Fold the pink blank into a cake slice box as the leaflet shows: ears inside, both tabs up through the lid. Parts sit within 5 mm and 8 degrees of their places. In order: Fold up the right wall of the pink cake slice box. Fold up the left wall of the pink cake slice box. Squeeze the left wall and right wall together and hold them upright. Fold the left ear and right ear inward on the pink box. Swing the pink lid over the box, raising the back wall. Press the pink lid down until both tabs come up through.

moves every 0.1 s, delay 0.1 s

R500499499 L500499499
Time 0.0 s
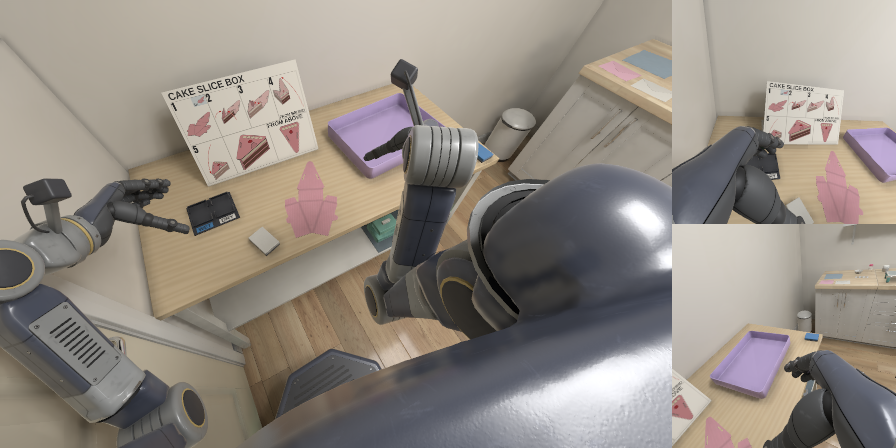C558 R531593352456573553581506559096t515488623i521606624m504606625r487607622l472604602e531629288 L428601321560568542557501418096t515512623i521394624m504394625r487393622l472396602e440628237

B500497502
B499491507
B498482514
R504501500 L504499500 B497472521
B497463528
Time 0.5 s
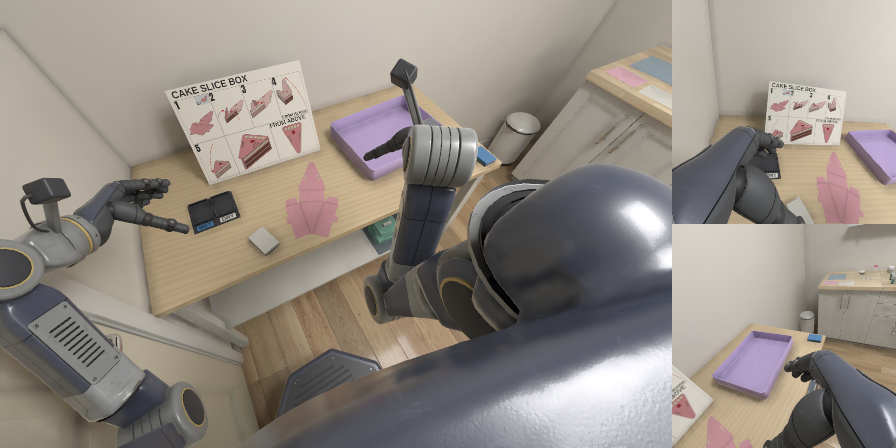C558 R532593352457573553581506559096t515488623i521606624m504606625r487607622l472604602e531629288 L429602321561567542557501418096t515512623i521394624m504394625r487393622l472396602e440628238

B497456534
B497450538
B496445542
B496442546
B496439548
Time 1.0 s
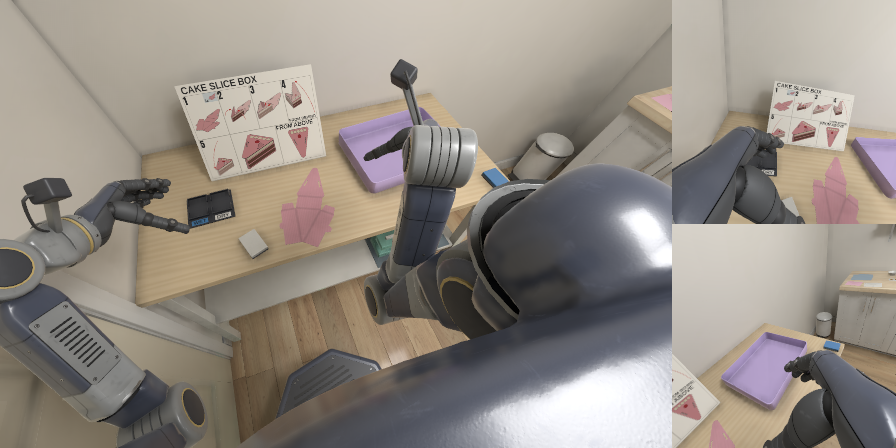C558 R531593352456573553581506559096t515488623i521606624m504606625r487607622l472604602e529629286 L429601321560568542557501417096t515512623i521394624m504394625r487393622l472396602e437628237

B496437548
B496437548
L501500500 B497438547
B497441546
B496445543
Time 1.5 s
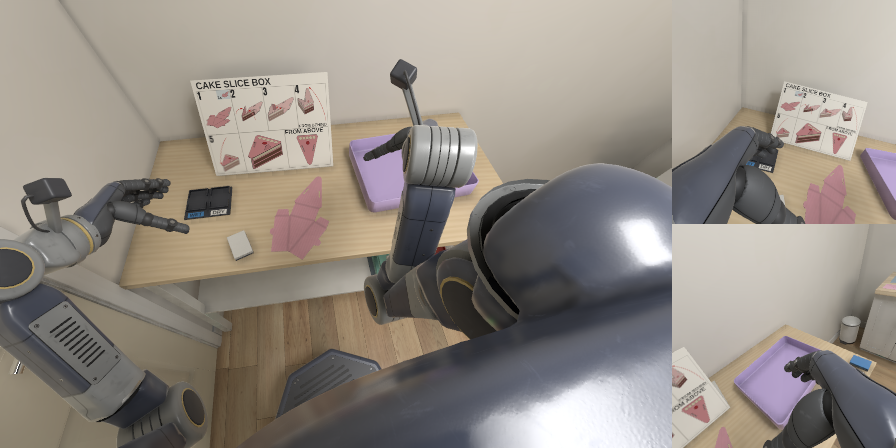C558 R531593352456573553581506559096t515488623i521606624m504606625r487607622l472604602e528629286 L428601321560568542557501418096t515512623i521394624m504394625r487393622l472396602e436628237

B496451538
B497457533
B497465528
B498473522
B498481515
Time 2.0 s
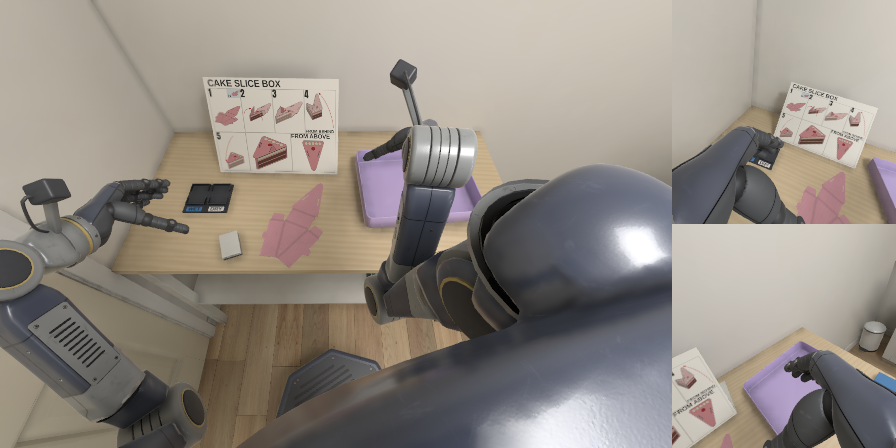C558 R531593352456573553581506559096t515488623i521606624m504606625r487607622l472604602e529629287 L428601321560568542557501418096t515512623i521394624m504394625r487393622l472396602e437628237

B499490507
hold
hold
hold
hold
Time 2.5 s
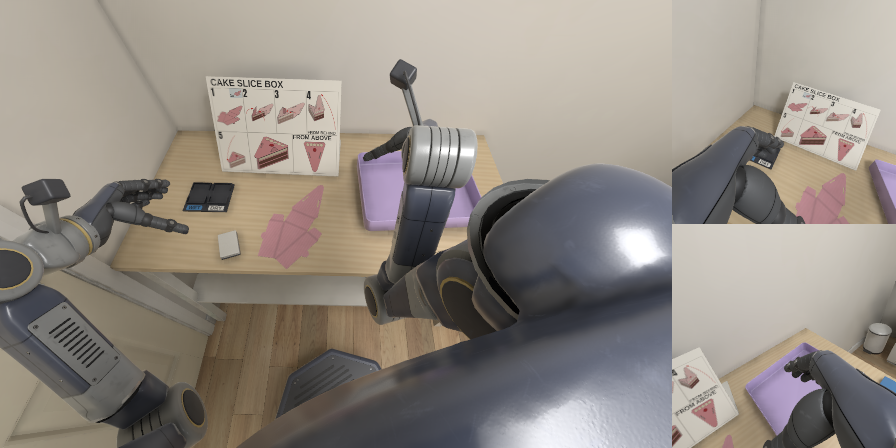C558 R531593352456573553581506559096t515488623i521606624m504606625r487607622l472604602e531629288 L428602321560568542557501418096t515512623i521394624m504394625r487393622l472396602e440628237

hold
hold
R501504499e500504500 L501504499e500504500
R500511499e500512500 L500511499e500511500
R499518498e500518499 L499518499e500518500
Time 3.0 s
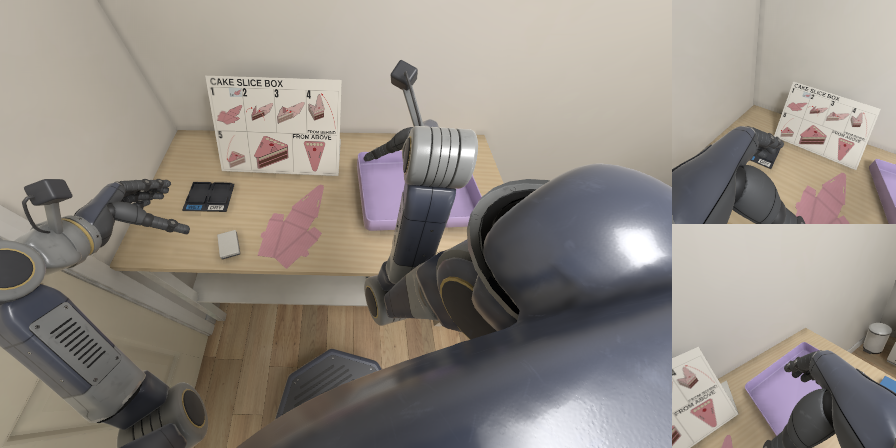C558 R531594352456573553581506559096t515488623i521606624m504606625r487607622l472604602e531629288 L428602321560568542557501418096t515512623i521394624m504394625r487393622l472396602e440628237

R500523499e503522494 L499523499e501521498
R500524499e504523492 L500524499e502522497
R501522499e502521495 L501522499e501521498
R501519499e499520501 L501519498e500520500
R500518499e499519503 L500518498e499520501
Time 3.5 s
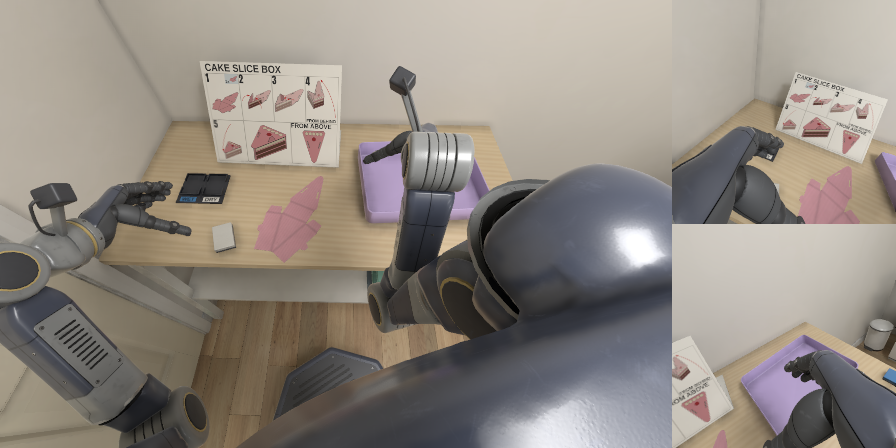C558 R531595352456573553581506559096t515488623i521606624m504606625r487607622l472604602e532629285 L428603321560568542556501417096t515512623i521394624m504394625r487393622l472396602e440628236

R500519499e499519502 L500519499e499520501
R500519499e499520501 L500519500e500520501
R500516499e497518506 L501516499e499519503
R501509499e495513512 L501509499e497514505
hold
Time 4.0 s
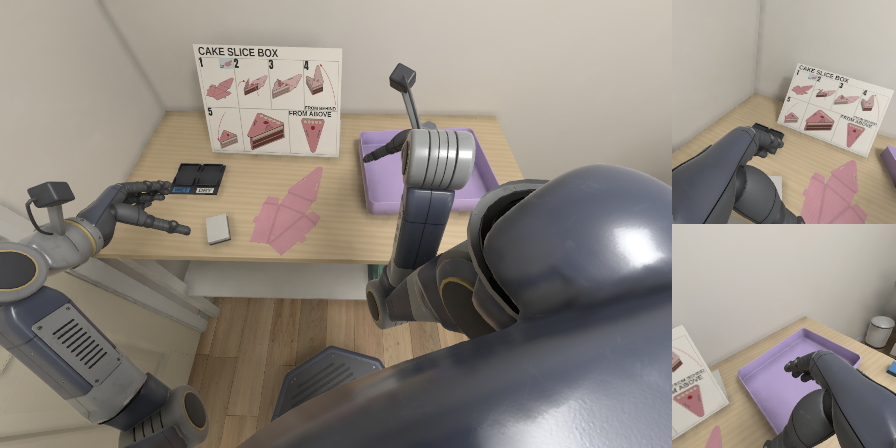C558 R531594352456573553581506559096t515488623i521606624m504606625r487607622l472604602e532629286 L428602321560568542557501418096t515512623i521394624m504394625r487393622l472396602e440628236

hold
hold
hold
hold
R500500499m500499500
Ri498500500m500488501r500494501l500499500 L500500499
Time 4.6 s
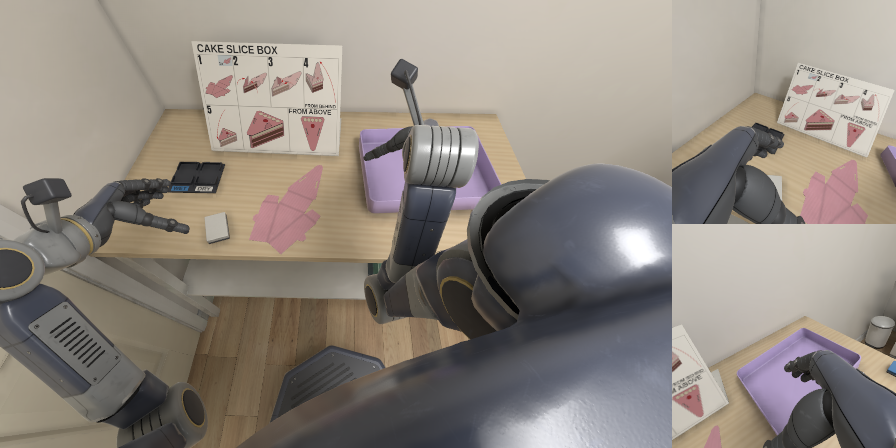C558 R531593352456573553581506559096t515488623i521606624m504606625r487607622l472604602e531629288 L428601321560568542557501418096t515512623i521394624m504394625r487393622l472396602e440628237

Ri496500500m500457488r500467498l502482507
Ri495500500m502442464r502439474l505451500
Rm502457455r502446453l507438474
Ri498500500m502481466r504471452l505457454
Rr502493474l503486462
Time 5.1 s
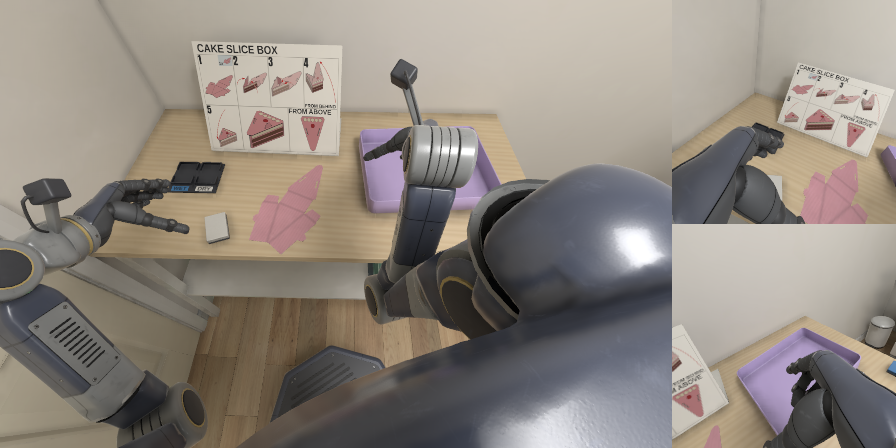C558 R531593352456573553581506559073t515488623i516605624m505548593r489546596l475553601e531629288 L428601321560568542557501418096t515512623i521394624m504394625r487393622l472396602e440628237

Rm500498493r500499492l501500481
Rm500500495r500500494l501501493
R499501499500499500500t500505501i500496501m500500497 L502501500t500493501i500507501m500507500r500508500l500505503
R495504500499497499500 L505504500500499501500t500497501i500501501m500501500r500506500l500504502
R489508501498493498500t500506501i500495501r500500499 L510508502501497503500t500491502i500505501m500504500r500507500l500506503
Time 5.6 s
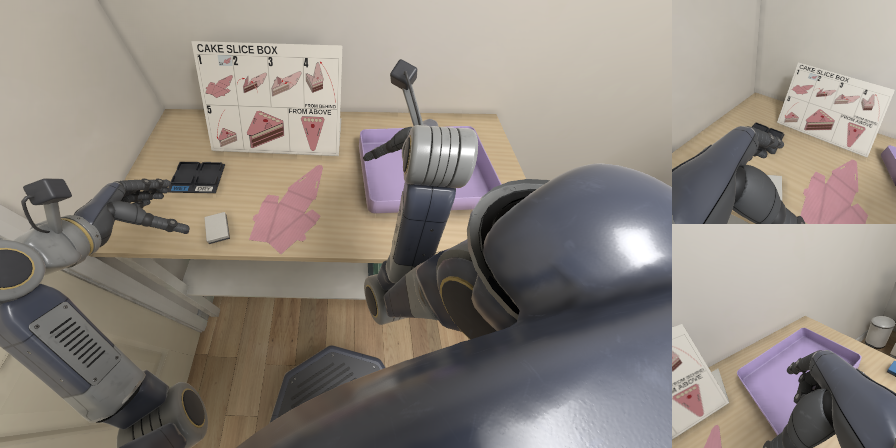C558 R531593352456573552580506559070t515489623i515604624m506543574r490540567l479539560e531630288 L429602321560568542557501418096t515510624i521396625m504395625r487395622l472397603e440629237

R482512502496489498500t500507501i500493501 L516512505502495505500t500495500i500505500m500505500r500504500
R477515503495486497500t500506500i500493500 L521516506502495506500m500505500r500504500
R475517504495485497500t500505500 L522518506501494506500m500505500r500502500
R474518504495485497500t500504500i500496500 L522519507501494506500t500496500i500502500m500502500l500498499
R474518504495484496500t500505500i500494500 L523519507502494506500t499500500i500500501m500502500
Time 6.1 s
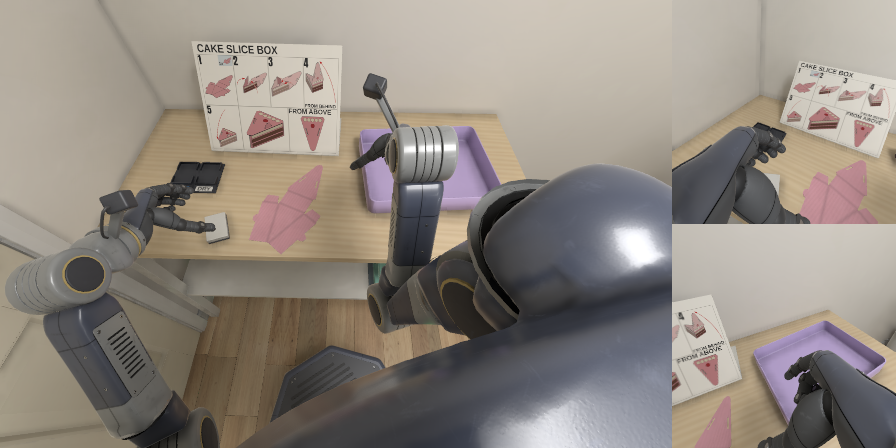C558 R520601353450579536566508574054t515499624i516594625m506543574r490540566l479539560e532631284 L437610324550572548563508423084t515502624i521404625m504402625r488403622l472405607e447632228

R473518503495484496500t500505500 L523519507502493506500t500501500i500499500
R473518503495484497500t500504500i500495500 L523519507502493506500t500502500
R473518504495484497500t500504500i500494500 L522519507502494507500
R473517504495485496500t499504500i499494500 L522519507502494507500
R473518504495485496500t500504500i500495500 L522519507501494506500i500501500
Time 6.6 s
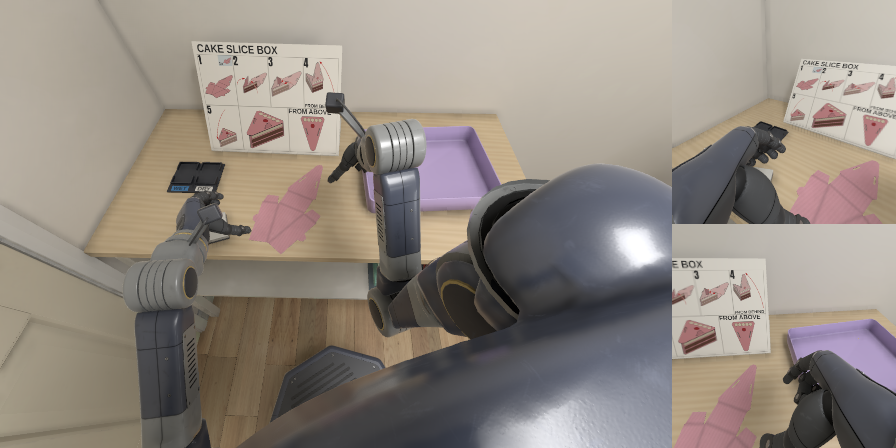C558 R505612355449585512541512590044t515505625i516586625m506543574r490540566l479539560e532631284 L449621329535576556570518431084t515502624i521404625m504404625r488403622l473405607e451633218

R473518504495484497500t500504500i500495500 L522519507501494506500
R473518504495484497500t500504500i500495500 L523519507502494507500
R473518503495485496500t500504500i500495500 L523520507502494507500
R473518503495485496500t500504500i500495500 L520518506502494506500
R472518504495485497500t500504500i500495500 L516517505502495504500
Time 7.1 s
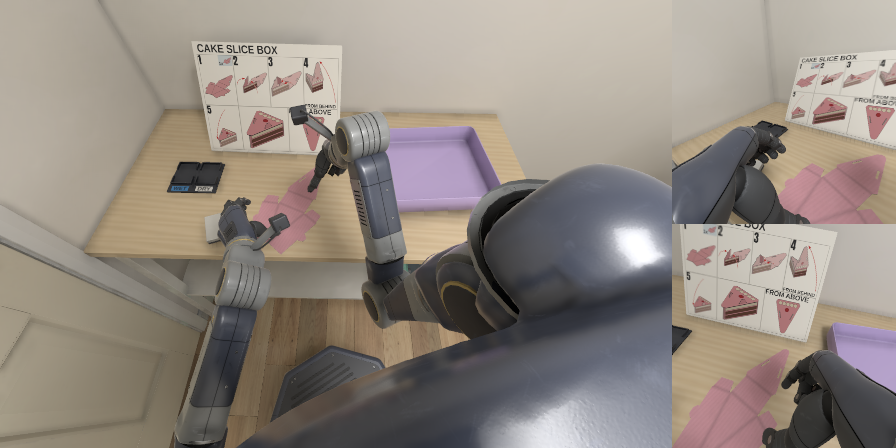C558 R490623356455589488514520597034t515511624i515577625m506543574r490540566l479539560e529629288 L461632334518577561575529440083t515502624i521404625m504404625r488403622l473405607e451633218

R472518504495485497500t500504500i500495500 L511515503501497503500
R472518503495484497500t500504500i499495500 L506514501500498502500
R473518503495485497500t500504500i499495500 L502513500
R475517503496487497500t500505500i500495500 L501512499
R480517502497489497500t500505500i500495500 L500510498
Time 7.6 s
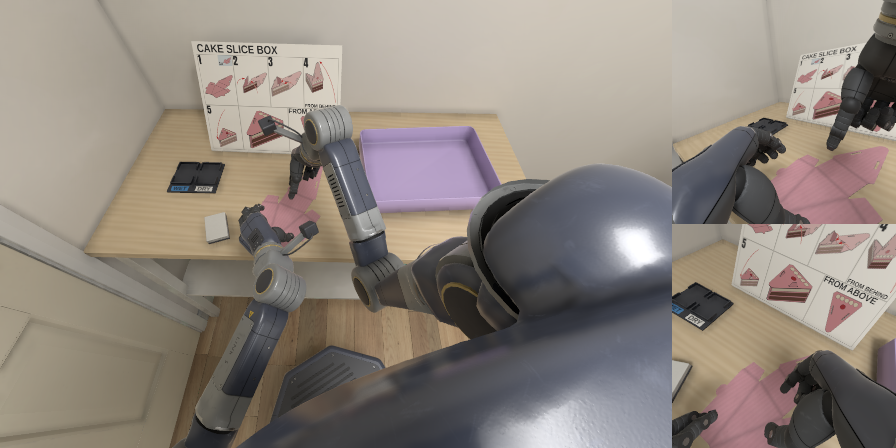C558 R474633358468589467486530594024t515517624i515570625m506543574r490540566l479539560e525626295 L466640336510577563576534445083t515502624i521404625m504404625r488403622l473405607e451633219

R488516501498493498500t500505500i500495500 L500507498
R495514500499497500500t500505500i500495500 L500503499
R498513499t500505500i500494500
R500512498t500505500i501494500
R501508499t500505500i501494500
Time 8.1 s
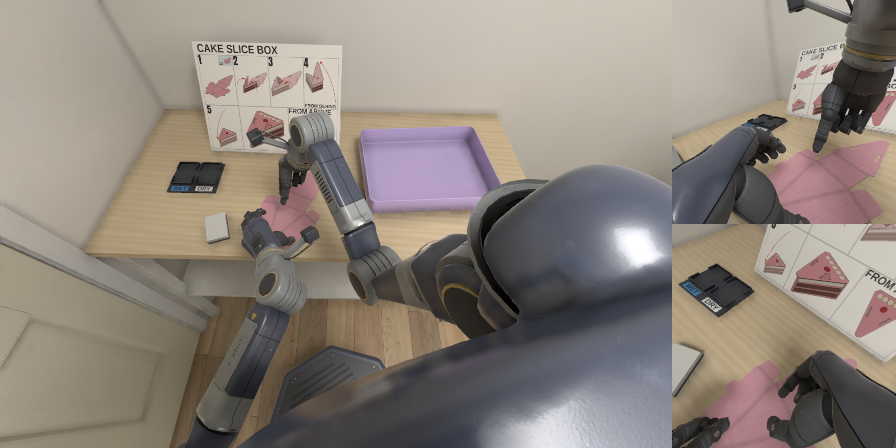C558 R468642359475588460476535591013t515525625i515563626m506543574r490540566l479539560e523625296 L466644336511577563576534445083t515502624i521404625m504404625r488403622l473405607e451633218

R501504499t500505500i501494500
Rt500505500i501494500
Rt500505500i501494500
Rt500505500i500495500
Rt500506500
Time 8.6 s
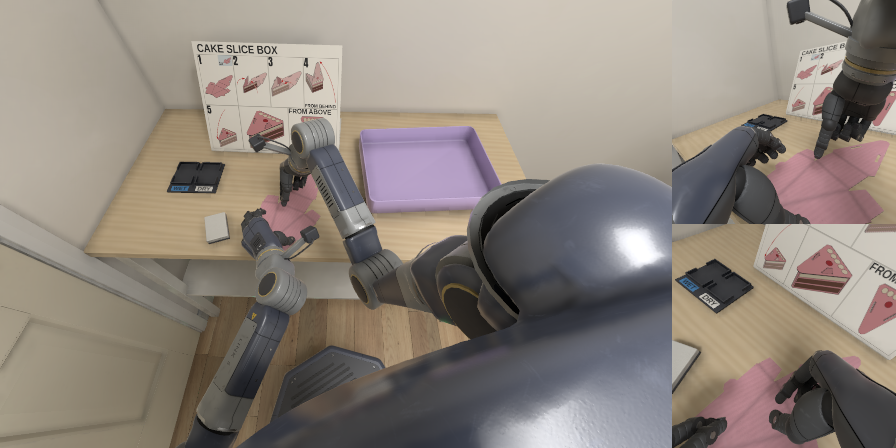C558 R469645359475588460476534591001t515532625i517554626m506543574r490540566l479539560e524626295 L466644336511577563576534445083t515502624i521404625m504404625r488403622l473405607e451633218

Rt500506500
Rt500506500
Rt500506500
R500498498t500504499i501496499 L500499498
Rt500505498i501494498m500500498r500501498l500500498
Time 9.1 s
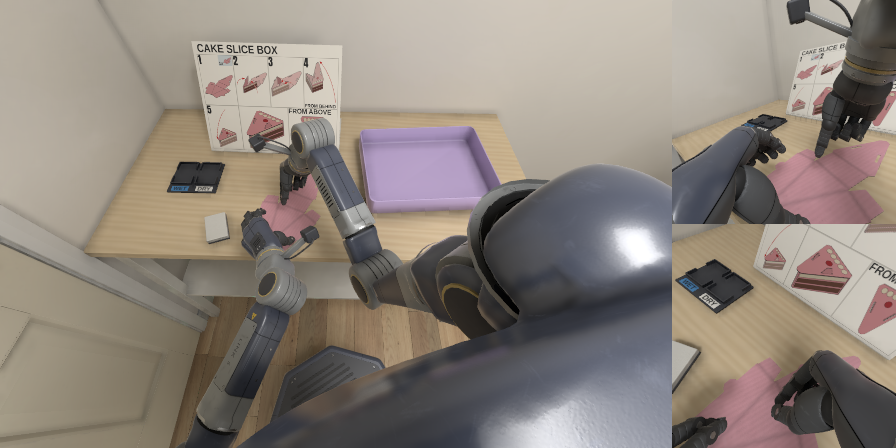C558 R469645359475588460476534591000t515539625i517552626m506543574r490540566l479539560e524626295 L466644336511577563576534445083t515502624i521404625m504404625r488403622l473405607e451633218

Rt500505498m500500497r500500497
R500500499m500500497r500500497l500500497
R500502500m500500497r500500497 L500501499
R500513500m500500497l500501498 L500510500
R500525500500500499500r500501498 L499520501
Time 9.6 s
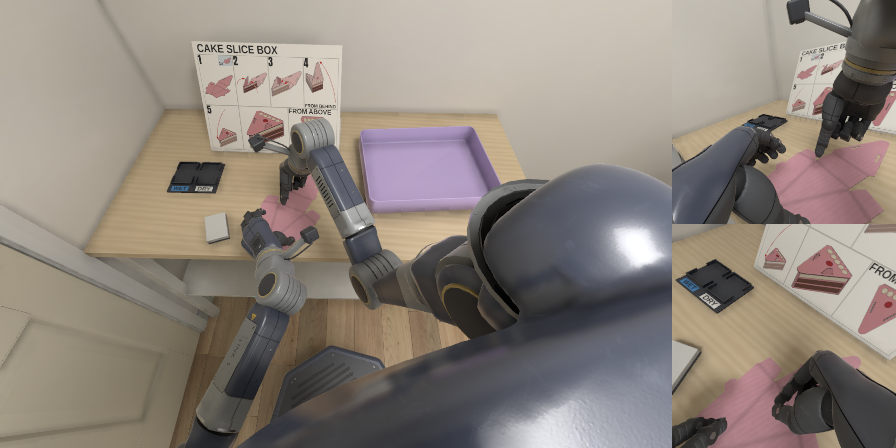C558 R469645359475588460476534591000t515540625i517551625m506543571r490540563l479539557e524626295 L466644336511577563576534445083t515502624i521404625m504404625r488403622l473405607e451633218

R500525500i501496499 L499516500
R500518500t500505498 L500506499
R500513499t500504498 L500504499
R501512498 L499507500
R501510497i500498499 L497506501
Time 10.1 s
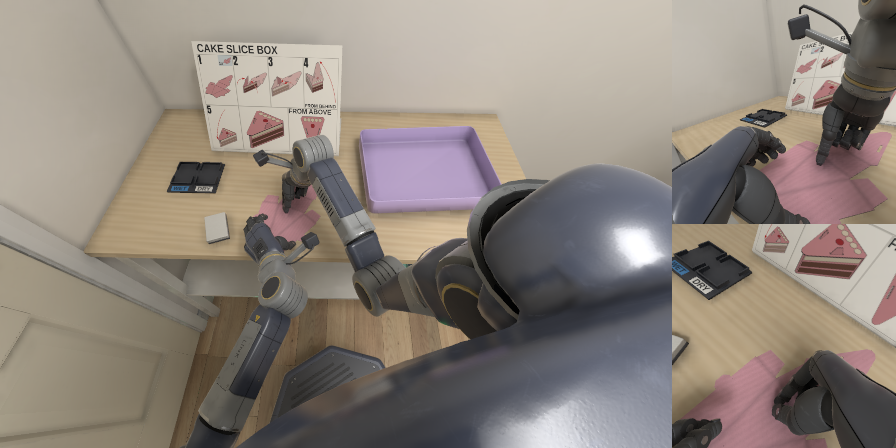C558 R468656359475588460477534591000t515539625i517550625m506543569r490541561l478540555e526627292 L466651336511577563576534445083t515502624i521404625m504404625r488403622l473405607e451633217

R501509496t501505498i500501500m500500501r500500501 L496502503
R501509496t501505499i500503501m500500502r500500502l501499501 L496502504
Rl501499502 L496502504t498499500
Rt500506498 L496501502
Rt500506498i499505501m500500501l500500501 L497500502t497498500
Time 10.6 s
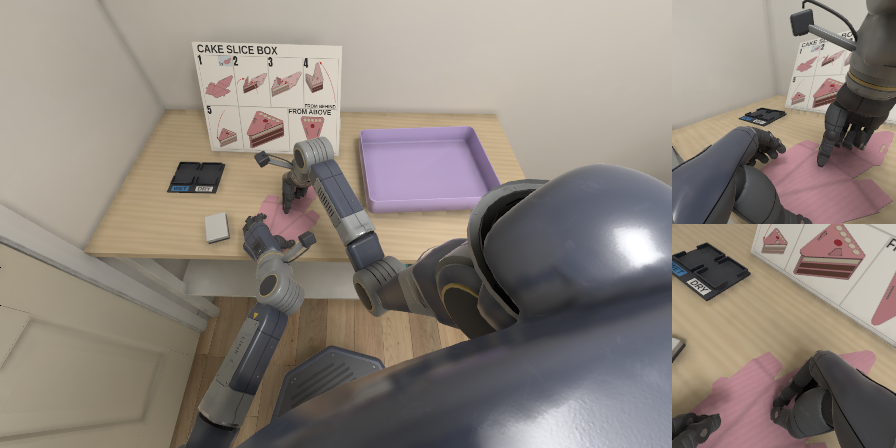C558 R468656360474589461477533591000t515535625i518546624m506543570r490541563l479539556e526627293 L464652338511577563576534445085t517504624i521404625m504404625r488403622l473405607e451633218

Rt500505498m500500501r500500501 L497499502t496497500
Rt500506498 L497497501
Ri500505501 L497494501t496495501
Rm500500499r500500499 L498492501
Rt500506498l500500499 L497490502t498494501
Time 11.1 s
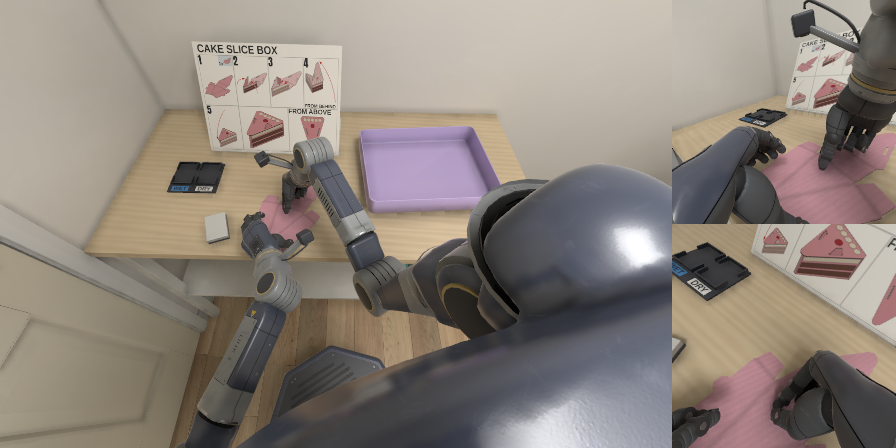C558 R468657360474589461477533591000t515535625i518545624m506543571r490541564l479539557e526627292 L463651339511577563576534445086t514505624i521404625m504404625r488403622l473405607e451633219

Ri500506501 L496488503t499493501
L495486504
L494487505t500491501
Ri500507501 L492488507t501491501
Rt500505498 L491489508t501490501
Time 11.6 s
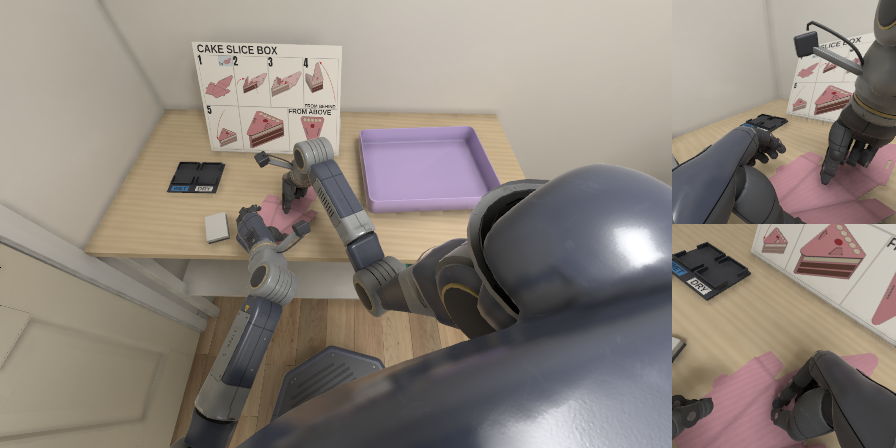C558 R468657360474589461477533591000t515535624i519545624m506543570r490541563l479539557e526627293 L462645340511577563576534445087t513506624i521404625m504404625r488403622l473405607e451633221

L490491509t501489501
R501508496499499499500 L489493510
Ri499507501 L488496510t501491501
Ri499507501 L490499509t500494501
R501507495t500505499i500508502 L492500508t500498501
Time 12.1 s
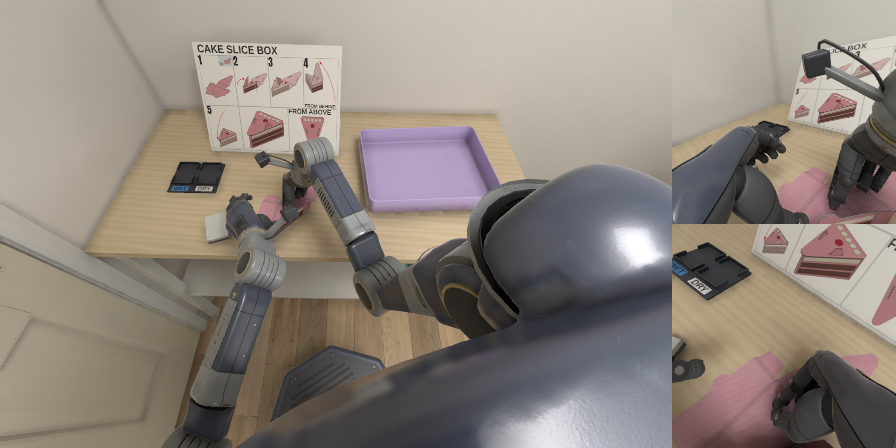C558 R468657360474589461476533591000t515534624i519545623m506543570r490541563l479539557e526627293 L457640345511577562576533445078t515497624i521404625m504404625r488403622l473405607e451632225

Ri500509502 L493498506t500500501
Ri500509502 L496499503t500502500
Ri500509502 L499500500t500503500
Ri500509502 L504498495t500505499
Rt499504499i499509502 L508496491500500499500t500505499
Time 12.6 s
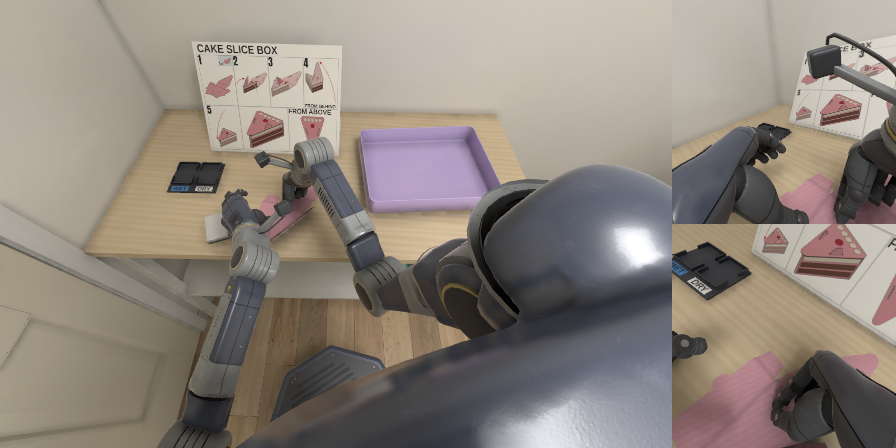C558 R468657360474589461476533591000t515534624i519545623m506543570r490541563l479539557e526627292 L454640348511577563576534445078t515497625i521404625m504404625r488403622l473404607e450632227

Ri499509502 L508495491498499496500
Ri500509502 L505495492495498492500
Ri500508502 L501495494493497488500
Ri500509502 L497495496492497486500
Ri500509502 L495496497491497485500
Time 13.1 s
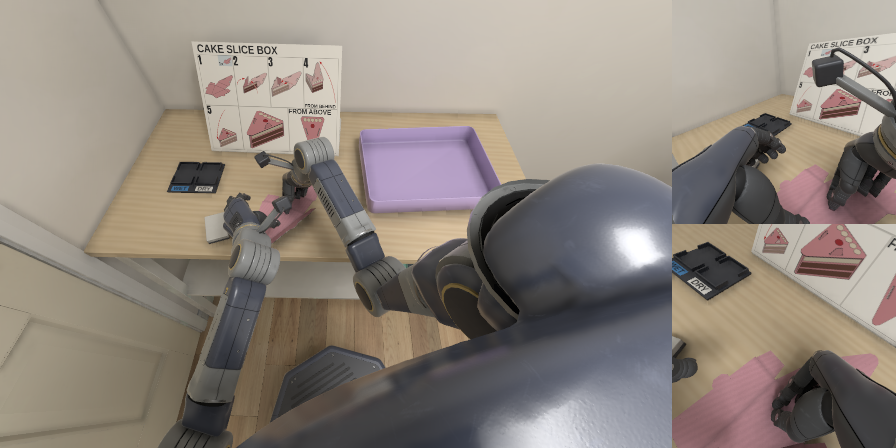C558 R468657360474589461476533591000t514534624i519545624m506543570r490541563l479539557e526627292 L457638343518579558581521446083t515502624i521404625m504404625r488403622l473404607e451632227

Ri500509502 L494497497491497485500
Ri500509502 L495499498491496485500
Ri499509502 L496502499491496485500
Ri499509502 L496504500491497485500
Ri500509502 L495505500491497485500
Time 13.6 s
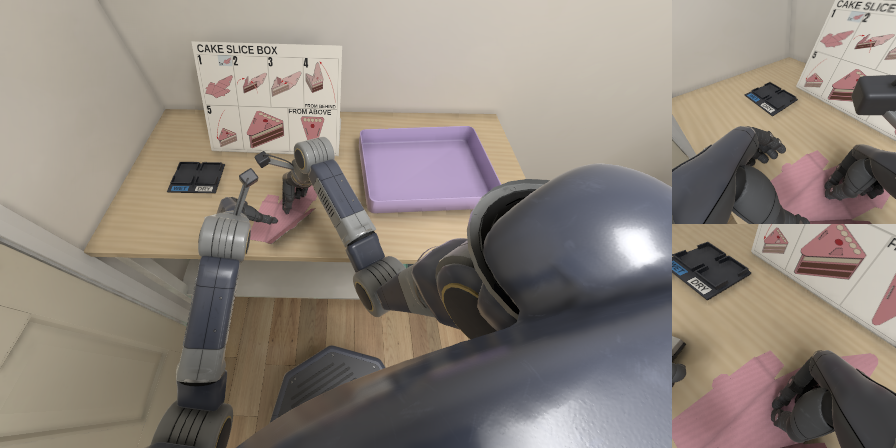C558 R468657360474589461476533591000t514534624i519545624m506543570r490541563l479539557e526627292 L455637342538580546586487451083t515502624i521404625m504404625r488403622l473404607e450630235

Ri500509502 L496505499491497486500
Ri500509502 L497505499491497486500
Ri500509502 L497504500493497488500
Ri500509502 L497503500495498491500
Ri500509502
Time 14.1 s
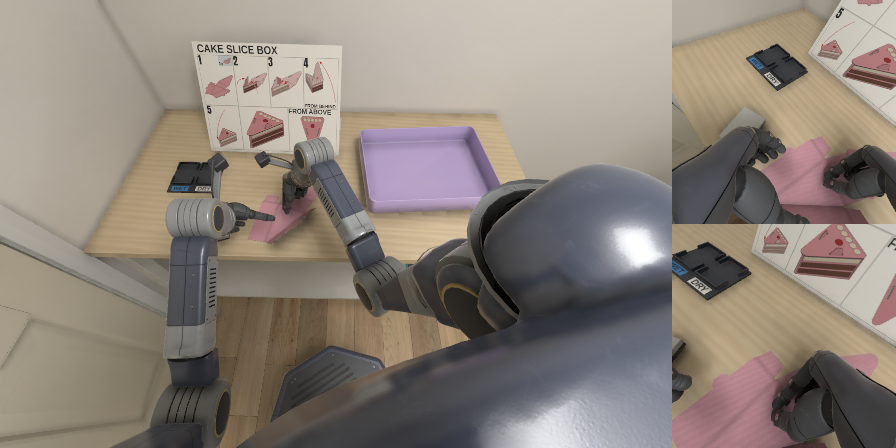C558 R468657360474589461476533591000t514534624i519545623m506543570r490541563l479539557e526627292 L454640341557574537581457460083t515502624i521404625m504404625r488403622l473404607e449628242

Ri500509502 L500500499499500499500
Ri500509502 L500500499
Ri500509502
Ri500509502
Ri500509502
Ri500509502 L499504500
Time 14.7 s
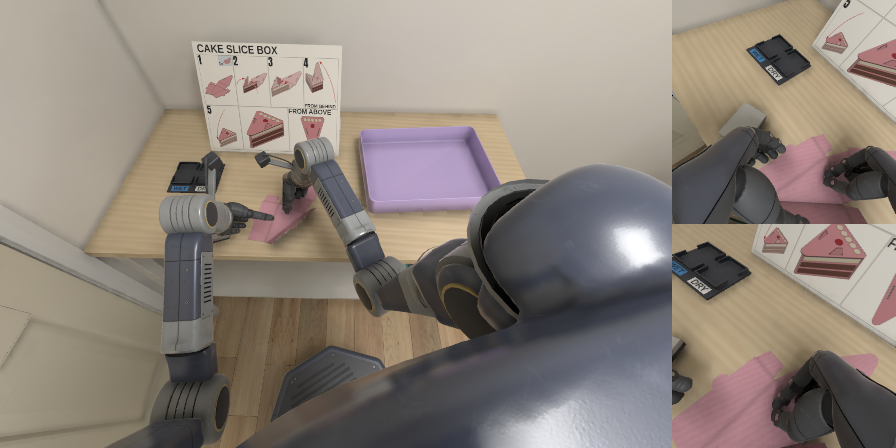C558 R468657360474589461476533591000t514534624i519545624m506543570r490541563l479539557e526627292 L454640341560572535579453462083t515502624i521404625m504404625r488403622l473404607e449628243

Ri500509502 L497514500500502500500
Ri500509502 L497519500500503500500
Ri500509502 L500516500
Ri500509502 L503510499
Ri500509502 L504504498
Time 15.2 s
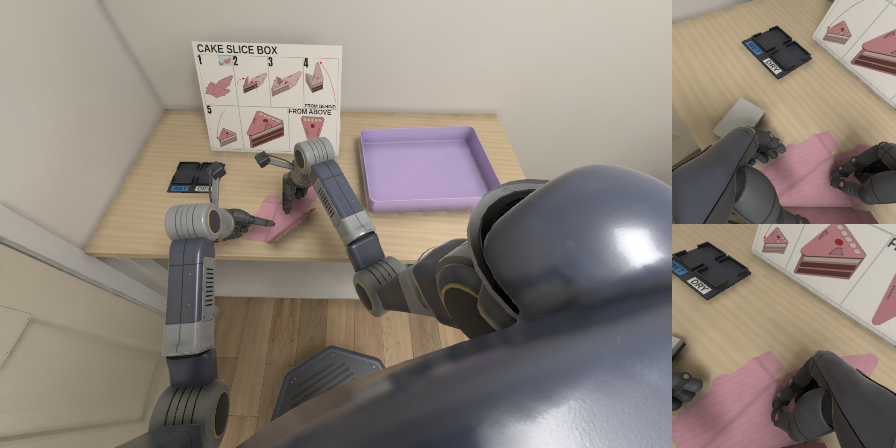C558 R468657360475589461476533591000t514534624i519545623m506543570r490541563l479539557e526627292 L453647342561572533578453460083t515502624i521404625m504404625r488403622l473404607e449628241

Ri500509502 L505501498
Ri500509502 L505501499
Ri500509502 L505501499
Ri500509502 L504500499
Ri500510502 L504499498r499500500
